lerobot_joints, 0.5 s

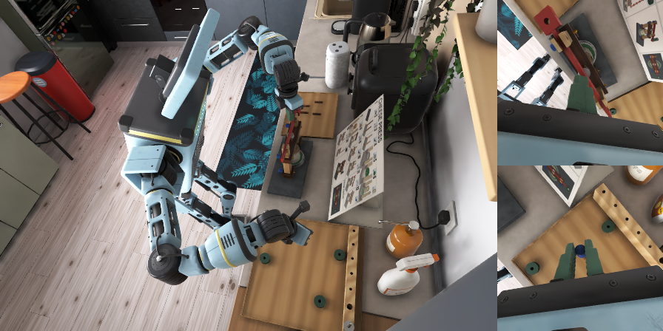R joints 114 72 -85 98 -80 69 -31, 543 -385 1077, 39 33 -86, 80 -58 14, 16. L joints 138 14 -98 83 116 -92 -77, 484 28 1162, 1 0 -100, 58 -82 0, 0. Torso joints 458. Base. Camera 570 -783 2028, -21 55 -81, 98 12 -17
{"right_j1.pos": 114.2, "right_j2.pos": 71.9, "right_j3.pos": -84.7, "right_j4.pos": 97.6, "right_j5.pos": -79.8, "right_j6.pos": 69.4, "right_j7.pos": -31.0, "right_grip.pos": 15, "left_j1.pos": 137.5, "left_j2.pos": 13.5, "left_j3.pos": -98.0, "left_j4.pos": 82.5, "left_j5.pos": 116.1, "left_j6.pos": -92.4, "left_j7.pos": -77.1, "left_grip.pos": 0, "t1.pos": 458.1, "forward.pos": 0.0, "left.pos": 0.0, "turn_left.pos": 0.0}

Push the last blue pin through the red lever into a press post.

{"right_j1.pos": 118.3, "right_j2.pos": 67.9, "right_j3.pos": -83.8, "right_j4.pos": 112.0, "right_j5.pos": -79.5, "right_j6.pos": 83.5, "right_j7.pos": -29.9, "right_grip.pos": 0, "left_j1.pos": 135.2, "left_j2.pos": 17.3, "left_j3.pos": -96.1, "left_j4.pos": 84.9, "left_j5.pos": 113.6, "left_j6.pos": -93.6, "left_j7.pos": -98.8, "left_grip.pos": 0, "t1.pos": 459.9, "forward.pos": 0.0, "left.pos": 0.0, "turn_left.pos": 0.0}
